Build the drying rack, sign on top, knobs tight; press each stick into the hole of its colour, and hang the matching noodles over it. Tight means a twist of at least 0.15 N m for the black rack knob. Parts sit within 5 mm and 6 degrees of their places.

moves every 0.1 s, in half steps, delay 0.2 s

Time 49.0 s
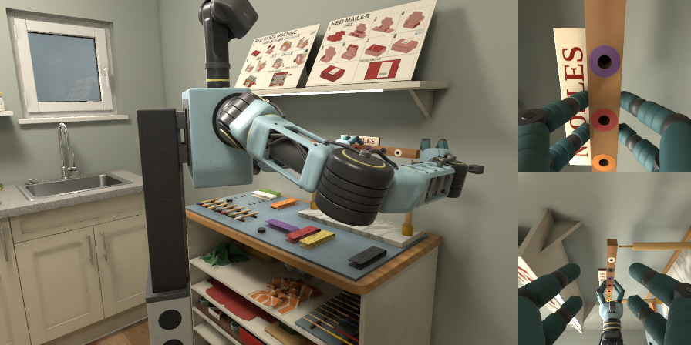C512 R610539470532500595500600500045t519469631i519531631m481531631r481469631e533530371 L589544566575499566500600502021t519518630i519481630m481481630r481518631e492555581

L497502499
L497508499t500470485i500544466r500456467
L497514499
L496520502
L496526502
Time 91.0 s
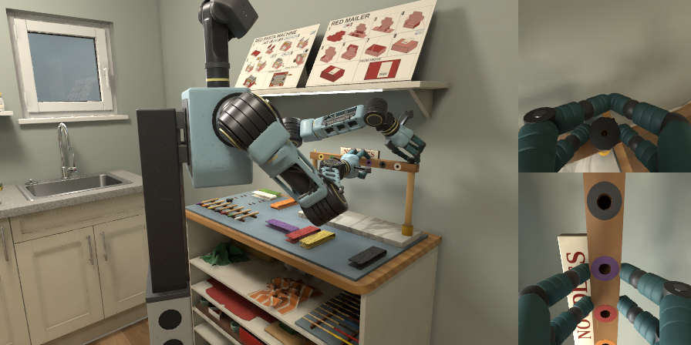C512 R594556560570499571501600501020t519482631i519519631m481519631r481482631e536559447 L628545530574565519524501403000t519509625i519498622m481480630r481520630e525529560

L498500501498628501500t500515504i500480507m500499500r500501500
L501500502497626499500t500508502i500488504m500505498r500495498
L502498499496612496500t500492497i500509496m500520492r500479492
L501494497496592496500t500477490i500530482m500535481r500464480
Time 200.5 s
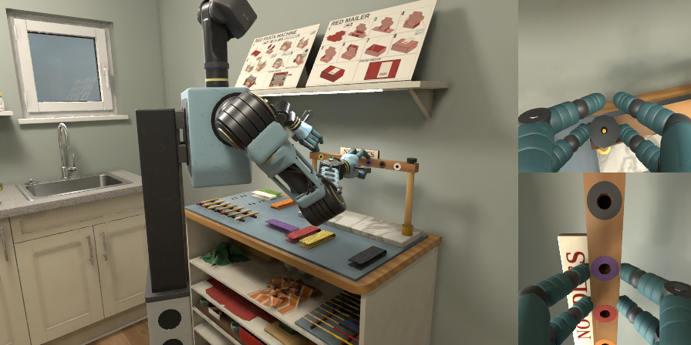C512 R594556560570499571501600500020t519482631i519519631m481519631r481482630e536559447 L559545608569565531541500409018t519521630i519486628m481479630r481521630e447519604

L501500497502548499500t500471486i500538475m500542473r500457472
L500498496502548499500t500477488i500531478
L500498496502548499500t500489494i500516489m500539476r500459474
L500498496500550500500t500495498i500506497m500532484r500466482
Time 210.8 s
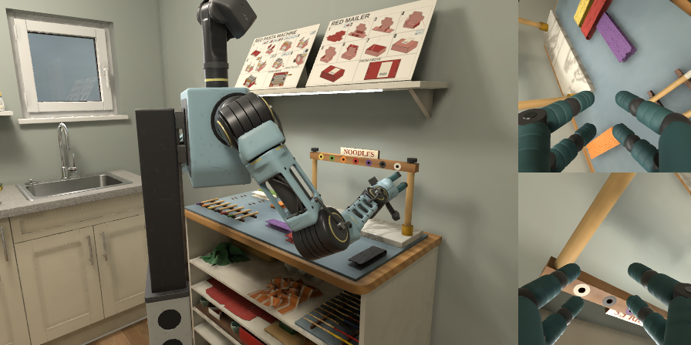C512 R609571523555497583429550549044t519470631i519530631m481530631r481470631e533566417 L483582597566571478429569510021t519519631i519482631m481482631r481518631e415560541

R553524503527488556500 L485572478546544549500
R550518515522490545500 L496562473539544552500
R545510532512494530500 L506552468532546556500
R536504542505498515500 L512544465526546556500
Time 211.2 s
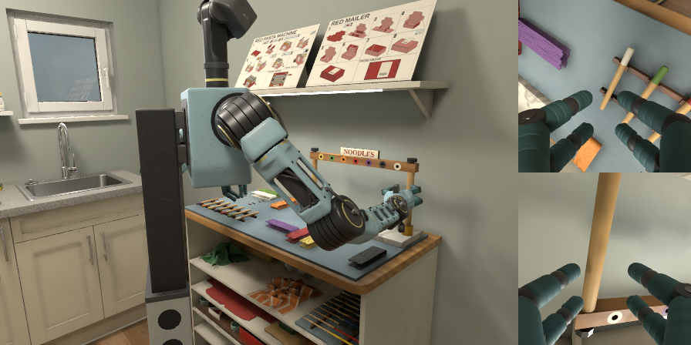C512 R619577522549499587413511549044t519470631i519530631m481530631r481470631e542559421 L478597595541591490422541547023t519520631i519481631m481481631r481519631e411556538

R530500548501500506500 L515534466520542550500
R522498545 L513526471514534542500
R516498532 L508514480508520525500
R508498521t500507500i500493500m500493500r500507500 L502504490
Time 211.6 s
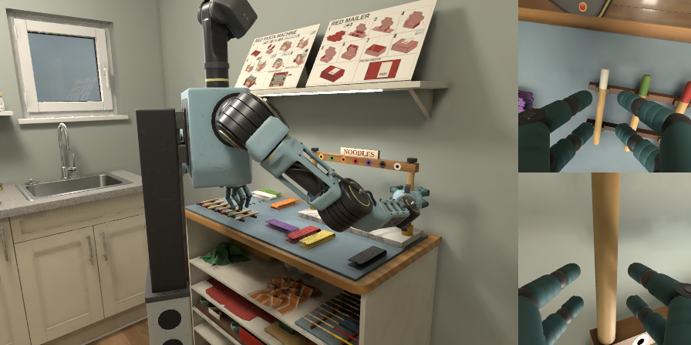C512 R626578530547500588412500547044t519470631i519530631m481530631r481470631e546554434 L479605589508600498430507571023t519520631i519481631m481481631r481519631e411553550

Rt500512500i500488500m500488500r500512500
R498498501t500512500i500488500m500488500
Rt500512500i500488500m500488500r500512500
R499498498t500506500i500494500m500493500r500506500
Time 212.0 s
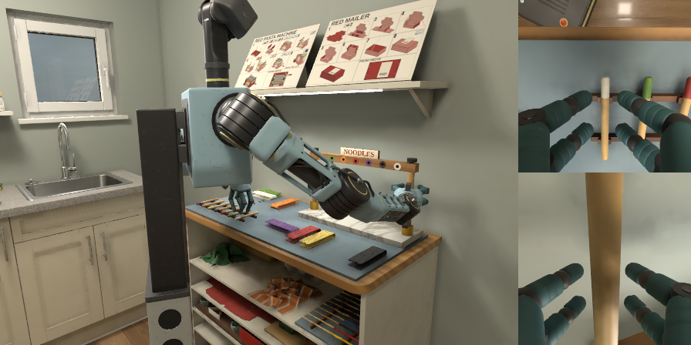C512 R628578534547500588412500547029t519477631i519523631m481524631r481477631e546552438 L480607588500600500434500575023t519520631i519481631m481481631r481519631e411553553

Rt500510496i500485494m500485494r500514495
Rt500505500i500495500m500494500r500505500
hold
Rt500506498i500491496m500490496r500509496
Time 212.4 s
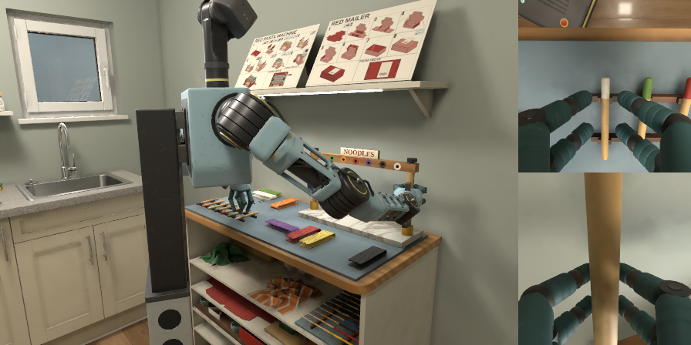C512 R628578534547500588412500547006t519488630i519511629m481511629r481488629e546552439 L480607588500600500434500575023t519520631i519481631m481481631r481519631e411553553

Rt500519490i500473484m500473484r500527484
Rt500499501i500501501m500502501r500499501
Ri500506503m500506503
Rt500497501i500502501m500502501r500498501
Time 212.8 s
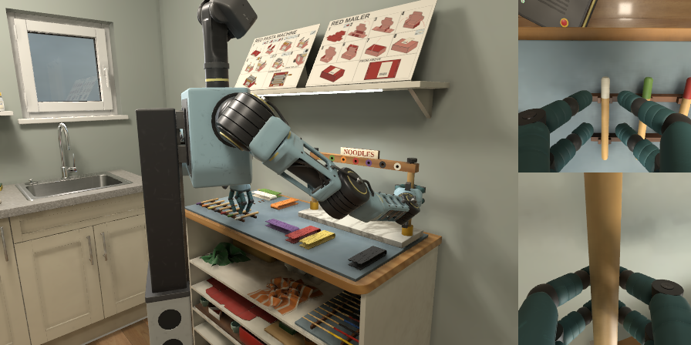C512 R628578534547500588412500547000t519494628i519505628m481505628r481495628e546552439 L480607588500600500434500575023t519520631i519481631m481481631r481519631e411553553

Rt500498501i500503502m500503502r500497502
Ri500502501m500501501
Ri500502501
Rm500501500
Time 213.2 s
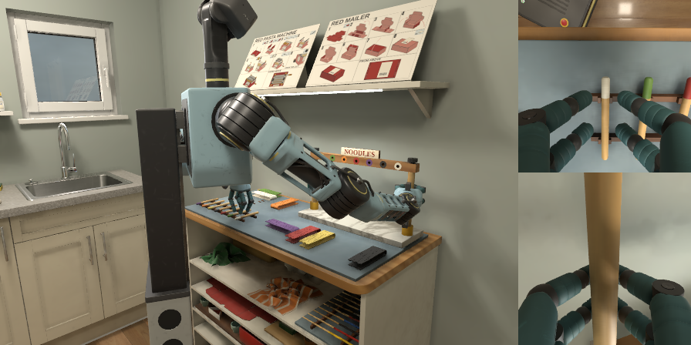C512 R628578534548500588412500548002t519490631i519509630m481509631r481491630e546552439 L480607588500600500434500575023t519520631i519481631m481481631r481519631e411553553

L498500496
L498510496
L498520496
L498530496
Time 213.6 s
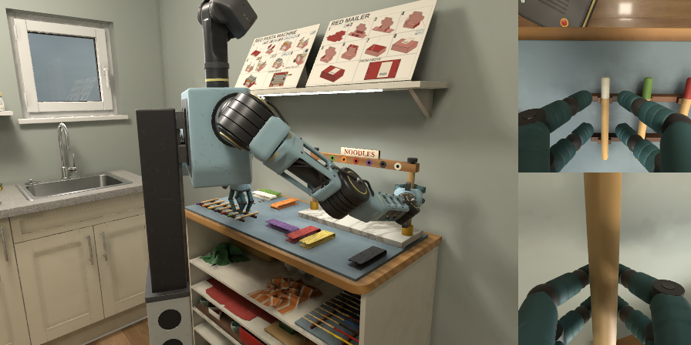C512 R628578534547500588412500547004t519490631i519510631m481511631r481489631e546552439 L480607588500600500434500575023t519520631i519481631m481481631r481519631e411553553

L496534497
L497532499
L496526497t500495500i500505500m500505500r500495500
L499516498
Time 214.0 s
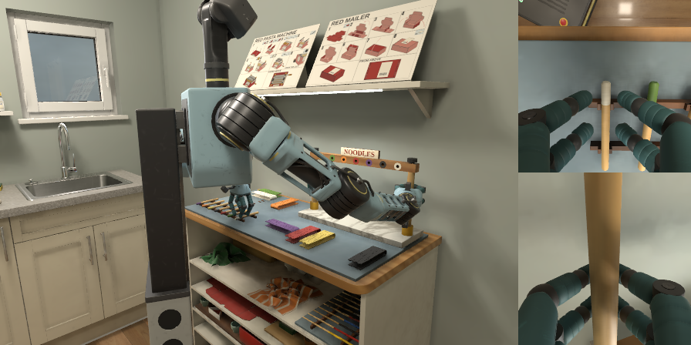C512 R628578534547500588412500547004t519490631i519510631m481511631r481489631e546552439 L480612588500600499434500575023t519520631i519481631m481481631r481519631e412554552

Lt500495500i500505500m500505500
Lt500495500i500505500m500505500r500495500
Lt500495500i500505500m500505500r500495500
Lt500495500i500505500m500505500r500495500
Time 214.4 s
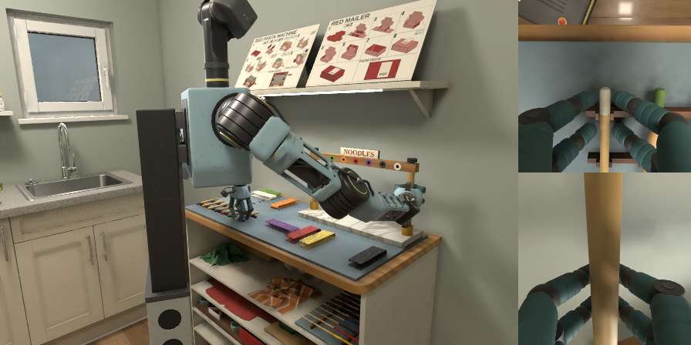C512 R628578534547500588412500547004t519490631i519510631m481511631r481489631e546552439 L480615588500600500434500575013t519515631i519485631m481485631r481515631e412554552

Lt500495500i500505500m500505500r500495500
Lt500496498i500507497m500507497r500494497
Lt500489494i500517491m500517491r500483491
Lt500483490i500526484m500527484r500474484
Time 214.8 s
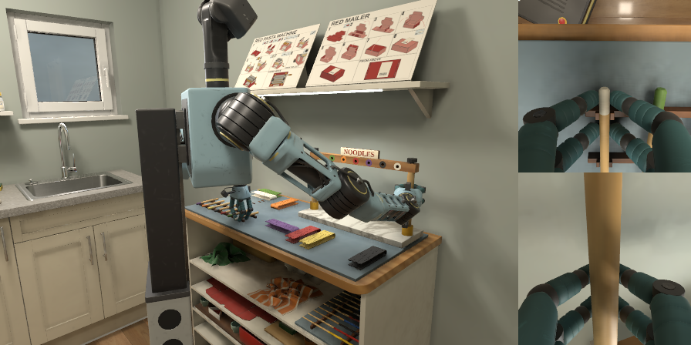C512 R628578534547500588412500547004t519490631i519510631m481511631r481489631e546552439 L480615588500600500434500575006t519511632i519488632m481489632r481511632e412554552

L498494496t500482490i500527484m500527484r500473484
L501480497t500484491i500526485r500474485
L507462496499502498500t500484492
L529448490496504491500
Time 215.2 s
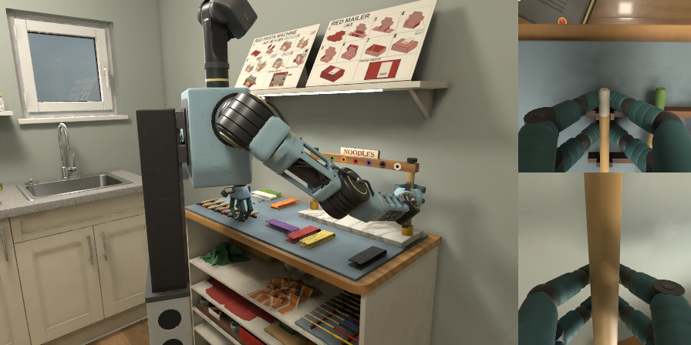C512 R628578534547500588412500547004t519490631i519510631m481511631r481489631e546552439 L480615588500600500434500575002t519509630i519490630m481491631r481509630e412554552

L556438483491508482500
L589436472487512473500e540532523
L614438464481516465500
L628440452477518462500
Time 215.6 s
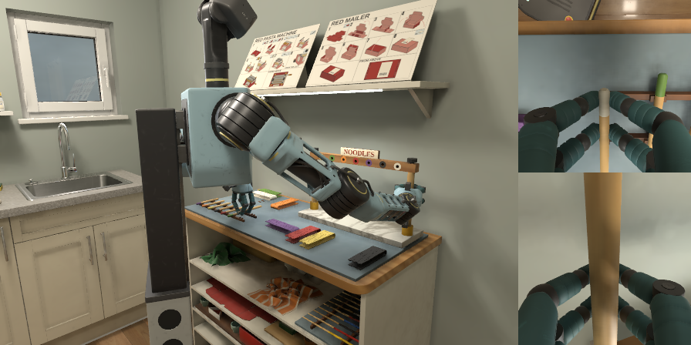C512 R628578534548500588412500548004t519490631i519510631m481511631r481489631e546552439 L486606586507600496437507577002t519509630i519490630m481491631r481509630e415556555

L634442445474518461500
L633442439472516462500
L632442433471512463500
L629442427470510466500e596542519
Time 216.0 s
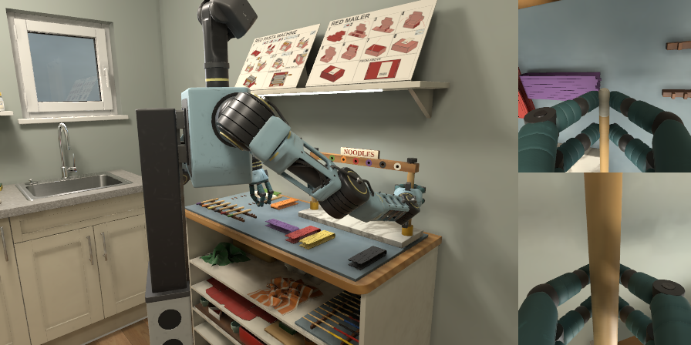C512 R628578534548500588412500548004t519490631i519510631m481511631r481489631e546552439 L509595578527595482449530580002t519509630i519490630m481491631r481509630e427564562

L627442424468508471500e603540514
L625444418468508476500e610534510
L623444415468506480500e614526506
L620444409469504486500e620520499
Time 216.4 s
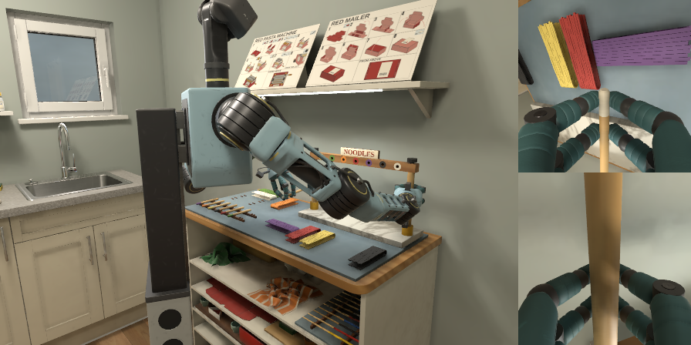C512 R628578534548500588412500548004t519490631i519510631m481511631r481489631e546552438 L532585566542583464461553576002t519509630i519490630m481491631r481509630e444570565

L619444406471502492500e624514490
L617444402473502495500e628506484
L615444399478500500500e627498477
L611444394481496503500e625490469
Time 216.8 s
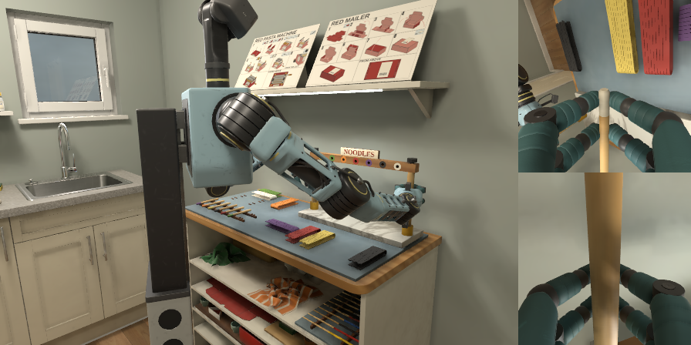C512 R628578534548500588412500548004t519490631i519510631m481511631r481489631e546552438 L554576550546572448467568566002t519509630i519490630m481491631r481509630e466573565

L609442391487492506500e624482461
L604442386494488505500e620474454
L600442391499486507500e614464451
L592450406503484505500e600460455
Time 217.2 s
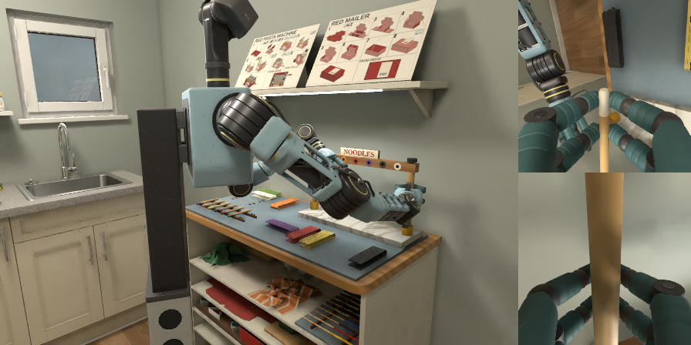C512 R628578534548500588412500548004t519490631i519510631m481511631r481489631e546552438 L574566532545568442464573558002t519509630i519490630m481491631r481509630e488570559

L579458430504484503500
L562472463504488500500
L544482490
L523492502
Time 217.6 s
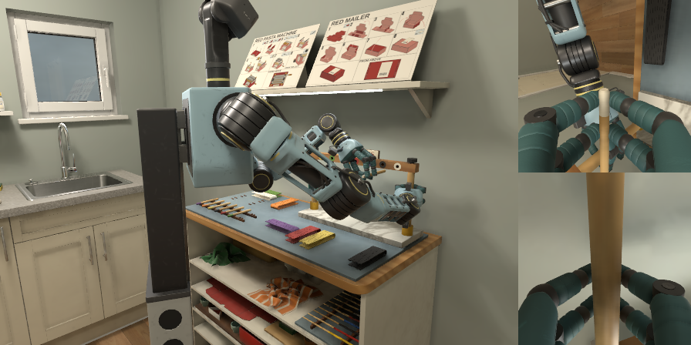C512 R628578533548500588412500548004t519490631i519510631m481511631r481489631e546552438 L590558517547570447457571555002t519509630i519490630m481491631r481509630e503564553

hold
hold
hold
hold
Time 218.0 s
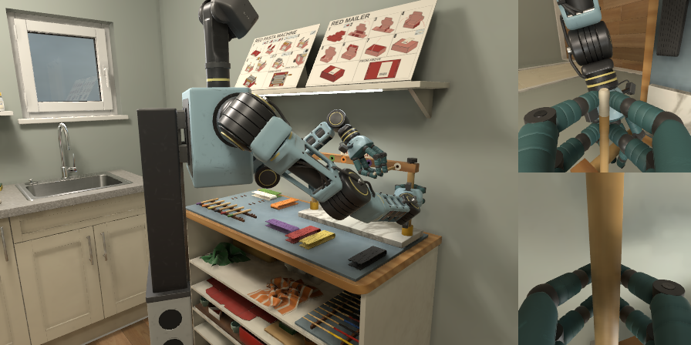C512 R628578534547500588412500547004t519490631i519510631m481511631r481489631e546552438 L594556517549571448456571555002t519509630i519490630m481491631r481509630e505562552

hold
hold
L498500501t500485493m500526484
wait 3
L501496502499498503500
L506494504497498504500
L511492508496498504500
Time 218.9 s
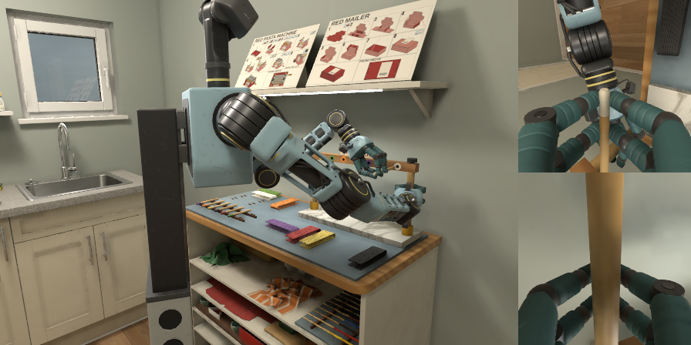C512 R628578534547500588412500547004t519490631i519510631m481511631r481489631e546552438 L594557518549570449456571555002t519509630i519490630m481491630r481509630e505562553

L513492509496500504500
L515494513
L516496514
L517498516
